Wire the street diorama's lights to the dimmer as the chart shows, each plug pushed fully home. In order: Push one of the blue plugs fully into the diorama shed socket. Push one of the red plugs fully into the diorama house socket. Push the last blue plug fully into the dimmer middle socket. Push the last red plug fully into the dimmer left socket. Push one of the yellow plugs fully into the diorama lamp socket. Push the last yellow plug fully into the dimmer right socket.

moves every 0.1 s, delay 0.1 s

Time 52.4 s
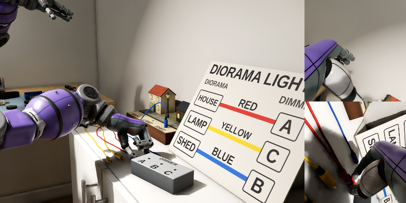C513 R494589458536580451586491550003t512533624i516559626m507544575r490540566e414555407 L413490575578560483470513406096t515512623i521394624m504394625r487393622e330508607

Rt503505500i501494500
Rt503504499i501496498m500500499r500501499
Rt503507498i501493497m500500497r500500497
R500503499
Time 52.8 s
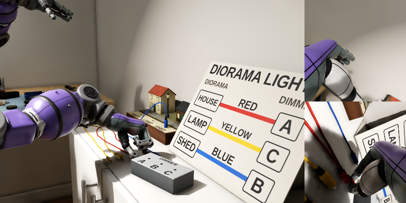C513 R494589458537579452586491550001t512534625i516557626m507544574r490540566e414555407 L413490575578560483470513406096t515512623i521394624m504394625r487393622e330508607

Rt503509498i501492498m500500497r500500497
Rm500500497r500500497
hold
Rm500500497r500501497
R500502499t504510498i502490497m500500497
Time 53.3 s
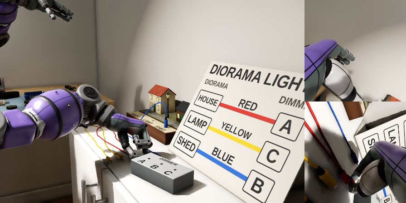C513 R494589458537579452586491550001t512534625i516556626m507544569r490540561e413555407 L413490575578560483470513406096t515512623i521394624m504394625r487393622e330508607

R500497500t504512497i502488496m500500497r500501498
R499491501m500500497r500501498
R499480500i502489496m500500497r500501498
R499473495501499499500t502508498i501493498m500501498e503484490
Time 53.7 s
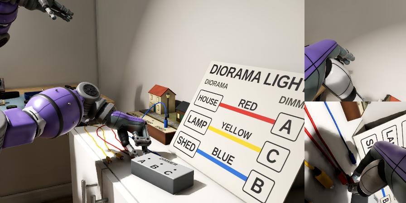C513 R494587458536580452586491550000t513535625i516555626m507544566r490542558e414554407 L414490575578560483470513406096t515512623i521394624m504394625r487393622e330508607

R500470486501497498500t502507498i501494498m500500501
R500472476501496498500t501507498r500500501
R501478468502496498500m500499502r500500502
R502486463502496497500m500500502
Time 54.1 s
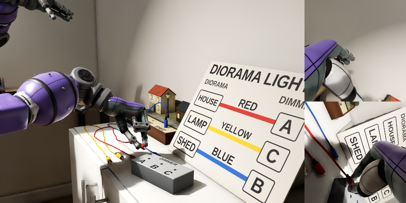C513 R494574451541579455583488554001t513534625i516556626m507544566r490542558e413545399 L414490575578560483470513406096t515512623i521394624m504394625r487393622e330508607

R502496461502496497500
R501504464501496498500
R500510474501497499500
R500514484
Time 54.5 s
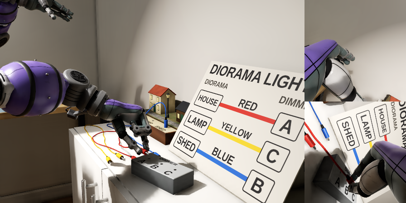C513 R495573436546578459580484558001t513534625i516556626m507544567r490542559e407526386 L413490575578560483470513406096t515512623i521394624m504394625r487393622e330508607

R500514492
R500512497t501505499i501495499
Rt500502500i500498500
R500503500t500499500i500501500
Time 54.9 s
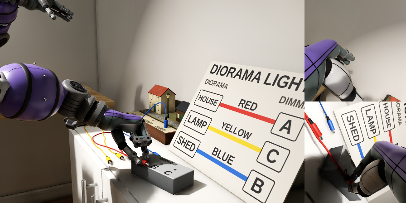C513 R495579433546579459579483559001t513534625i516556627m507544567r490542559e406521385 L414490575578560483470513406096t515512623i521394624m504394625r487393622e330508607

hold
Rt501498499i500502499
Rt501497500i500502500
Rt501496500i499506499m500500501r500500501
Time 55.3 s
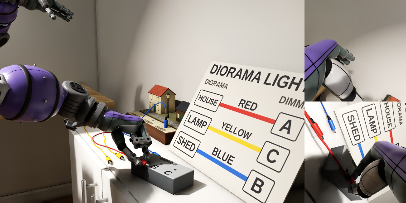C513 R495579433546579459579484559003t513532625i516558626m507544567r490542559e406522385 L414490575578560483470513406096t515512623i521394624m504394625r487393622e330508607

Rt501498500i499504499m500500502r500499504
Rt501501500r500499505
Ri499500500m500500502r500499504
Rt501502500m500500502r500499503
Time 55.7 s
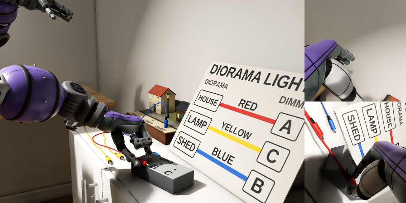C513 R495579433546579459579484559007t514531625i515562625m507544569r490541564e406522385 L414490575578560483470513406096t515512623i521394624m504394625r487393622e330508607

Ri500499500
Rm499500502
Rm499500502
hold
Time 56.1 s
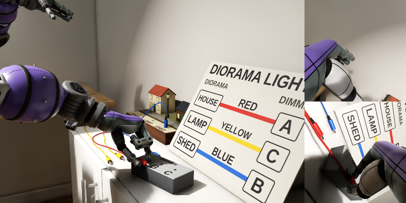C513 R495579433546579459579484559006t515532625i515561625m506544572r490540566e406522385 L414490575578560483470513406096t515512623i521394624m504394625r487393622e330508607

Rm500500502
R501501500497505500500
R501503501495509500500t500504500i500498500
R500503503497507501500t500506500i500496500
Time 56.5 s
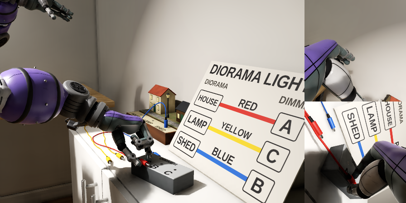C513 R496579433544578455582485555005t515532625i515561625m506544574r490540566e406525385 L413490575578560483470513406096t515512623i521394624m504394625r487393622e330508607

Rt500506500i500496500
Rt500502500
Rt501505498i501495498
Rt501509497i502491497m500500497r500500497
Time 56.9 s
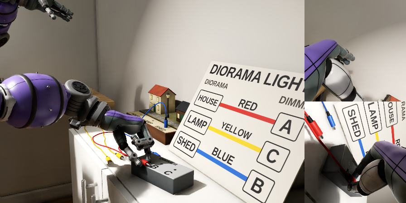C513 R495579433542577452584486552001t515536625i515560626m506544574r490540566e406532387 L413490575578560483470513406096t515512623i521394624m504394625r487393622e330508607

Rt501510496i502489496
Ri502488496m500500497r500500497
Ri502489496m500500497r500500497
Rm500500497
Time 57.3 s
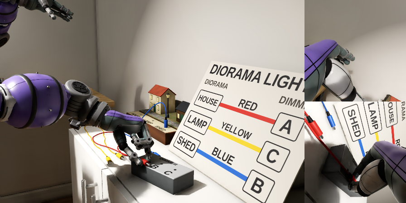C513 R496579433542577452584486552000t515538624i516560626m506544571r490540563e406532387 L414490575578560483470513406096t515512623i521394624m504394625r487393622e330508607

Rm500500497r500500497
R500500500t501511497i502486496m500500497r500501497
R498496500t502517494i504480492m500500497
R497489501501501500500t502519493i504478491m500500497r500501498
R495481504506504499500t501514495i502485494m500500497r500501498
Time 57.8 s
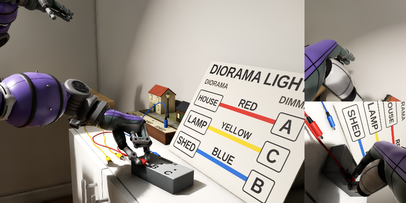C513 R495578433542577452584486552000t515537624i518558625m506545566r490541558e406531387 L414490575578560483470513406096t515512623i521394624m504394625r487393622e330508607

R494476509512507499500t501509498i499491497m500500497
R493476516516509498500t502509497r500501499
R494479522516509498500r500501499
R494482527516509498500
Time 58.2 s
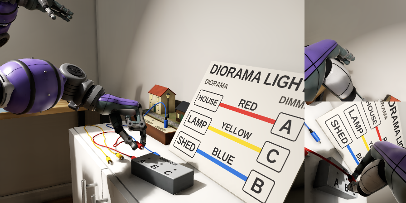C513 R492569439539584462589476539000t515537624i516559625m506545563r490542556e407528386 L413490575578560483470513406096t515512623i521394624m504394625r487393622e330508607

R494484532517509498500e508529516
R494487535517509498500e511531522
R494489537516510498500t502511497i501489497
R494491539516509498500t502510497i501490497
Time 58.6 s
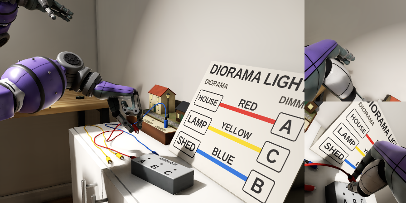C513 R489563453537590479592467520000t515537624i516559625m506545563r490543556e410539393 L414490575578560483470513406096t515512623i521394624m504394625r487393622e330508607

R495493541516509498500t502511497i502489496
R495494542516509498500t502513496i502487495
R495495544517509498500t502515495i503485494
R496497545517509498500t502517494i503484494
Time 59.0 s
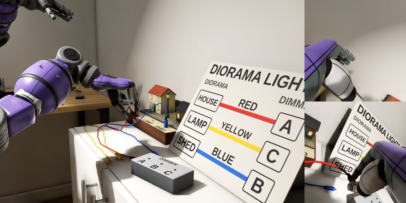C513 R487560471538593496593462499000t515537624i516558625m506545563r490543556e415553408 L414490575578560483470513405096t515512623i521394624m504394625r487393622e330508607

R496498544516509498500t502519493i503482493e509519543
R497499544516509498500t503521491i503480491e507516543
R497500545516509498500e503515544
R497501545516509498500t503521492e500514545
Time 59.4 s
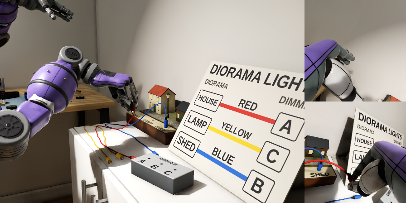C513 R485559491540590514590463477000t515537624i516558625m506545563r490543556e418562426 L414490575578560483470513405096t515512623i521394624m504394625r487393622e331508607

R497502545517509498500e498512544
R498504545517509498500e496511543
R499504543516509498500e494508541
R500505543516509498500e492507540
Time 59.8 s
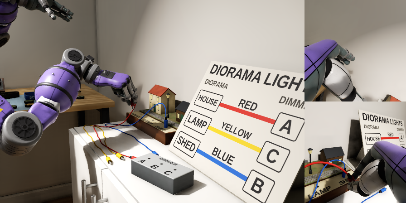C513 R484560511545584529585470457000t515537624i516558625m506545563r490543556e418567445 L414490575578560483470513405096t515512623i521394624m504394625r487393622e330508607

R500506542517509498500e491505538
R501508540517510498500
R502507537516510498500e494499530
R503509536516509498500e497495525
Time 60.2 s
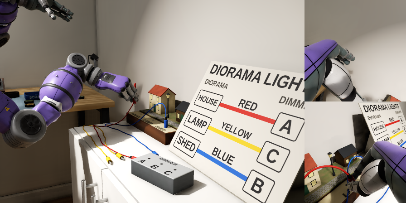C513 R484562529552574542577481439000t515537624i516558625m506545563r490543556e414569462 L414490575578560483470513405096t515512623i521394624m504394625r487393622e330508607

R505510531516509497500e496496522
R508511526517509497500t502514495i502486495m500501500e497496519
R508512521515508498500t502517494i503484494e499495514
R506507512509505499500t502519493i503482493e501495508
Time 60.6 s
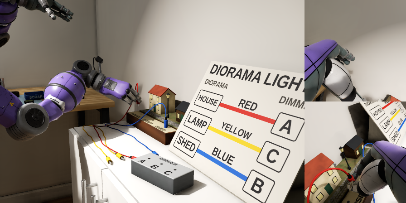C513 R487566542560562551567495426000t515537624i516558625m506545563r490543556e412567472 L413490575578560483470513405096t515512623i521394624m504394625r487393622e330508607

R502503504t502517494i503484494
R500500500501500500500t502514495i502486494
Rt501509497i501491497
hold
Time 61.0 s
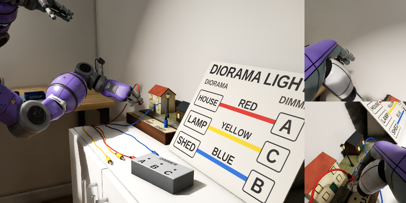C513 R488567544562558552565499424000t515537624i517558625m506545563r490543556e412566474 L414490575578560483470513406096t515512623i521394624m504394625r487393622e330508607

hold
hold
R500507507
R501514512501500500500
